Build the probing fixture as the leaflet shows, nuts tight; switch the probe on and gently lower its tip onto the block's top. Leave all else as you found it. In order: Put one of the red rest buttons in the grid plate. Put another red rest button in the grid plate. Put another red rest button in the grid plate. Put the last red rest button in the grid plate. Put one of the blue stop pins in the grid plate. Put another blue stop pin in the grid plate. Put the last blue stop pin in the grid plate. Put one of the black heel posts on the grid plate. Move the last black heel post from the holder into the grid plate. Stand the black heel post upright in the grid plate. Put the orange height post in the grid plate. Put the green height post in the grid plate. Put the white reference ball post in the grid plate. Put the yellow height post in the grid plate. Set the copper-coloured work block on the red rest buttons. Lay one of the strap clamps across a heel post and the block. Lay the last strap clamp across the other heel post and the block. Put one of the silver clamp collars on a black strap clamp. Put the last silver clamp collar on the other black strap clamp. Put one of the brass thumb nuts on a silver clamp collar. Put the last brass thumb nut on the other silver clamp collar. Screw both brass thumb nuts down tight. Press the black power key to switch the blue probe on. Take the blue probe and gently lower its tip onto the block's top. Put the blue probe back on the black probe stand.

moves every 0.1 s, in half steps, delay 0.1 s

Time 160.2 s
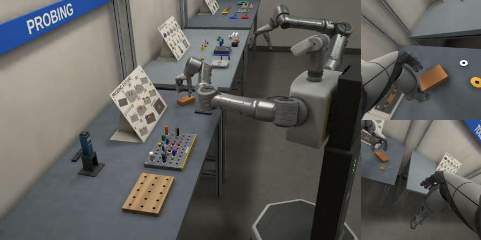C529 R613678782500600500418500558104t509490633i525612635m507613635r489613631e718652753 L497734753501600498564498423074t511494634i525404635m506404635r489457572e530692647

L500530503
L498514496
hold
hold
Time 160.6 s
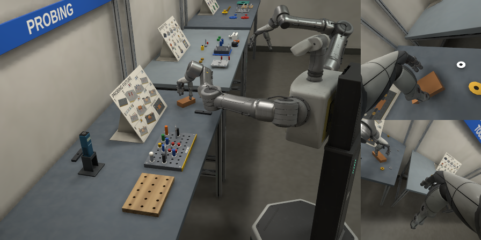C529 R613678781500600500418500558104t509490633i525612635m507613635r489613631e718652753 L497739755500600499564499423074t511494634i525404635m506404635r489457572e531695648

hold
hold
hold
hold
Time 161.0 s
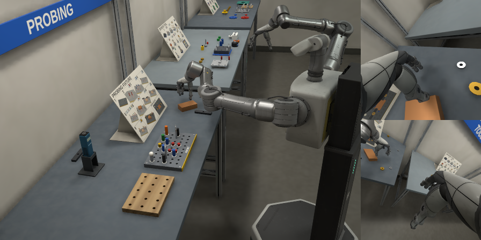C529 R613678781500600500418500558104t509490633i525612635m507613635r489613631e718652753 L497739755500600499564499423074t511494634i525404635m506404635r489457572e531695648

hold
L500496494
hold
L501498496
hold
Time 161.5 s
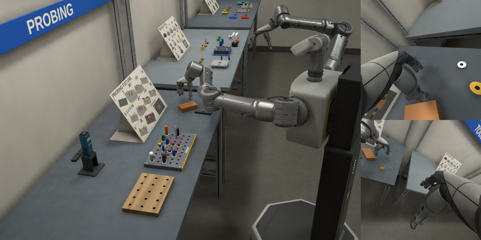C529 R613678781500600500418500558104t509490633i525612635m507613635r489613631e718652753 L497739755500600499564499423074t511494634i525404635m506404635r489457572e531695648

L503498497500502500500
L503496494
L501486484500504500500
L501478472500508500500
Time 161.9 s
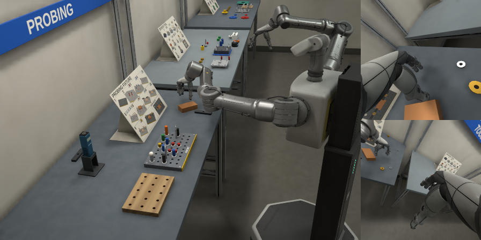C529 R613678781500600500418500558104t509490633i525612635m507613635r489613631e718652753 L497738754500600499563499422074t511494634i525404635m506404635r489457572e529695646

L505478450500514500500
L506484430501520499500e445504426
L506494422501524499500e446508419
L506504425499522499500e460514426
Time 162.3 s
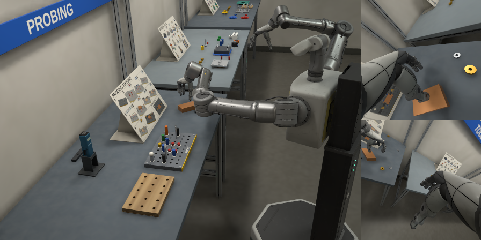C529 R613678781500600500418500558104t509490633i525612635m507613635r489613631e718652753 L498735741499600500552501414074t511494634i525404635m506404635r489457572e518696630

L506512446499516499500e475512450
L503516467500510497500
L502512483498506496500
L501502493499502499500
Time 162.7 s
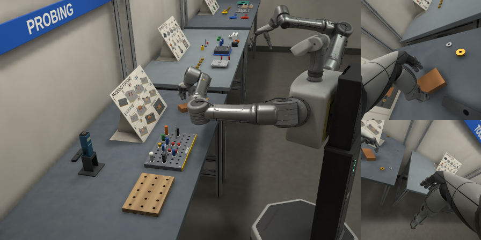C529 R613678781500600500418500558104t509490633i525612635m507613635r489613631e719652753 L499738733500600500544500410074t511494634i525404635m506404635r489457572e514698622

hold
hold
hold
L500512497
L501524499
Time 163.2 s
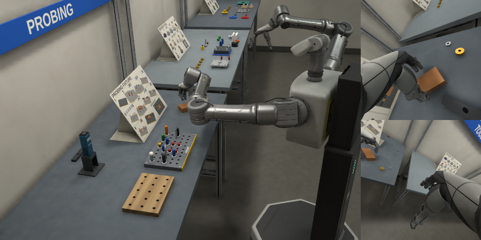C529 R613678781500600500418500558104t509490633i525612635m507613635r489613631e718652753 L499738733500600500544500410074t511494634i525404635m506404635r489457572e514699622

L501528499
L500526497t500498500i500501500m500502500
L501518496t501495500i500505500m500505500
L503508497t501491500i500508500m500509500
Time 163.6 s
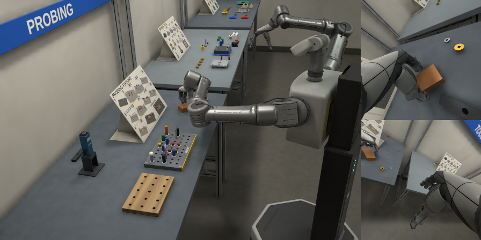C529 R613678781500600500418500558104t509490633i525612635m507613635r489613631e718652753 L499744733500600499544499410072t511493634i525405635m506405635r489457572e515702621

Lt502489500i500510500m500510500
L500500497t500499500i500501500m500501500
Lt500492500i500504500m500503500r500500499
Lt501483498i500507499m500507498r500500497
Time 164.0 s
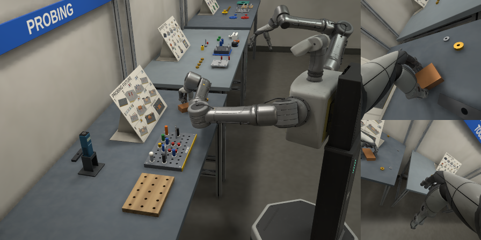C529 R613678781500600500418500558104t509490633i525612635m507613635r489613631e718652753 L499745733500600499544500410057t513486634i525412636m506413635r489457572e515702621

Lt502471494i499514498m500514497
Lt502473494i499513498m500513497r500500497
Lt502471494i499515498m500515497r500500497
Lt502472494r500500497
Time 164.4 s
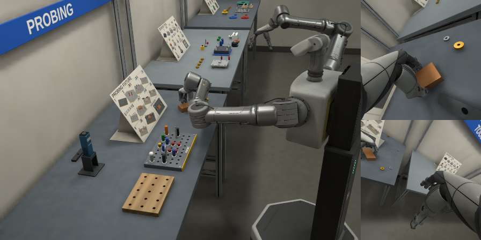C529 R613678781500600500418500558104t509490633i525612635m507613635r489613631e718652753 L499745733500600499544500410051t513482634i526415635m507415635r489456568e515702621

Lt502473494r500500497
Lt502475494i499513498m499513497r500499497
L501490496t501478496i499511499m499511498r500499497
L501480493t501480496i499510499m500510498r500499497
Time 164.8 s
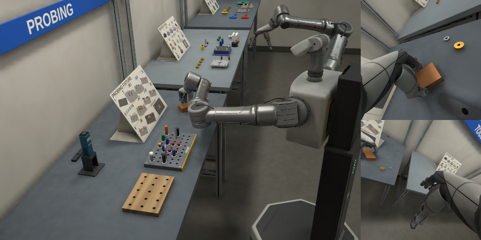C529 R613678781500600500418500558104t509490633i525612635m507613635r489613631e718652753 L499745733500600499544499410051t513482634i526415635m507415635r489456564e515702621

L498464482500496500500t501481497r500499497
L495450461500492500500t501482497i499510499m500510498
L491442438500488500500t501483497i499509499m499509498r500499499
L488444418500482500500t501483497r500499499
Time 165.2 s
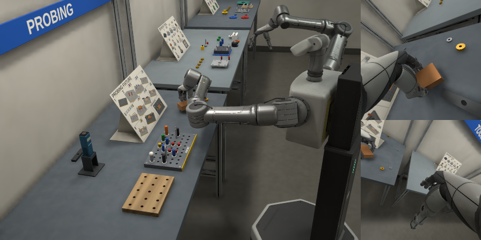C529 R613678781500600500418500558104t509490633i525612635m507613635r489613631e718653753 L498736725500600499549500413051t513482634i526415636m507415635r489455561e511699615

L484450407500480500500t501484497i499508499
L483454403499480499500t501484498m500508498e479480425
L484458402499480499500t501483497e482476424
L485460400499478499500t501482497i499509499m500509498e486478420
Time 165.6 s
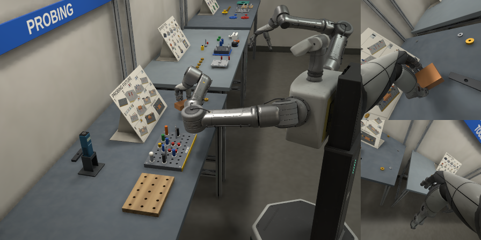C529 R613678781500600500418500558104t509490633i525612635m507613635r489613631e718653753 L494727705499600500562500422051t513483634i526415636m507415635r489454560e506695597

L485466397499478499500t501481497e490482421
L484468396499478499500t501481497e495482420
L482470395499478499500t501481497e499480418
L484472396499478499500t501481497e503482419
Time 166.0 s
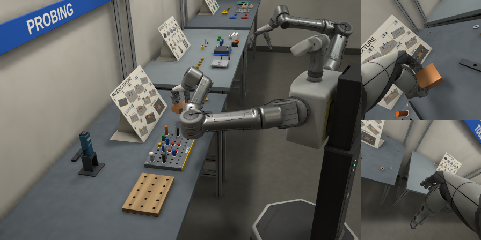C529 R613678781500600500418500558104t509490633i525612635m507613635r489613631e719653753 L490721683500600500574500433051t513482634i525415636m507415635r489454560e505691578

L484474396499478499500t501481497e507480418
L482478395499476499500t501482497e512480419
L482482395499476499500t501482497e516480420
L482484395499478499500t501482497e520476415
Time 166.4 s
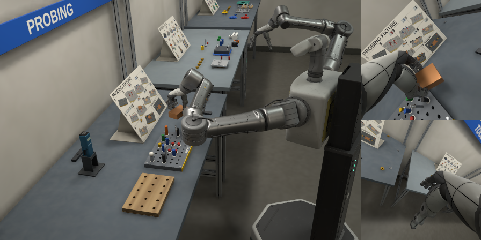C529 R613677781500600500418500558104t509490633i525612635m507613635r489613631e719653753 L487717661500600500585500447051t513482634i525415636m507415635r489454560e508687559

L483488393497478500500t501482497e526474415
L483494393497476500500t501482497e531474415
L482502395499476499500t501482497
L484512396499478499500t501482497
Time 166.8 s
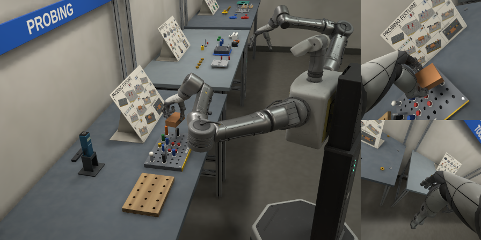C529 R613678781500600500418500558104t509490633i525612635m507613635r489613631e718653753 L483717638500600500593500462051t513482634i525415636m507415635r489454560e515682539

L486526409500480500500t501482497
L489542428500484500500t501482497
L493548454497490500500t501482497
L499542477t501482497
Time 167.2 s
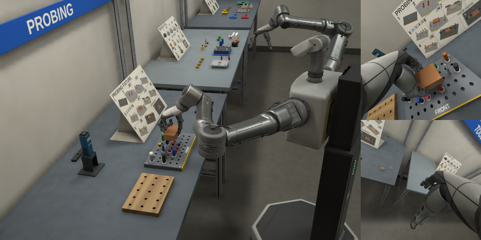C529 R613677781500600500418500558104t509490633i525612635m507613635r489613631e718652752 L480726622500600499596500473051t513482634i525415636m507415635r489454560e522680527

L501528493t501482497
Lt501482497
Lt501482497
Lt501482497
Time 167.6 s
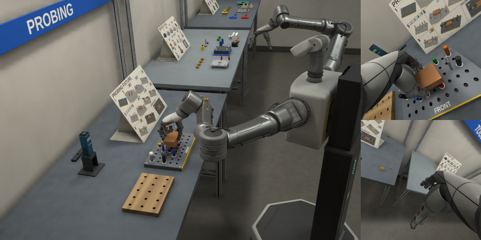C529 R613678781500600500418500558104t509490633i525612635m507613635r489613631e718652753 L480730621500600499596500474051t513482634i525415636m507415635r489454560e523682526

Lt501482497
Lt501482497
Lt501482497
Lt501482497
Lt501482497
Lt501482497
Lt501482497
L501496501t501482497
L503496503t501482497
Lt501482497
Lt501482497
